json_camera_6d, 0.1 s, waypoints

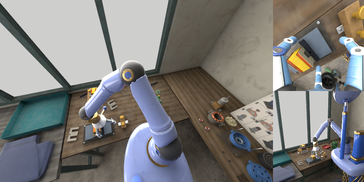R -231 257 682, 10 57 81, 69 55 -47, 127, tips 0 -72 146, 61 36 147, -62 36 147. Base. Camera 755, 0 -61 -79
{"arm": {"position": [-0.231, 0.257, 0.682], "rotation": [0.715, -0.609, 0.343, 0.692, 0.547, -0.471], "gripper": 0.127, "thumb": [0.000, -0.072, 0.146], "index": [0.061, 0.036, 0.147], "middle": [-0.062, 0.036, 0.147]}, "base": [0.000, 0.000, 0.000]}

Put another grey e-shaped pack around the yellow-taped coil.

{"arm": {"position": [-0.233, 0.209, 0.653], "rotation": [0.890, -0.415, 0.192, 0.447, 0.703, -0.553], "gripper": 0.127, "thumb": [0.000, -0.073, 0.147], "index": [0.062, 0.036, 0.146], "middle": [-0.062, 0.036, 0.147]}, "base": [0.000, 0.000, 0.000]}
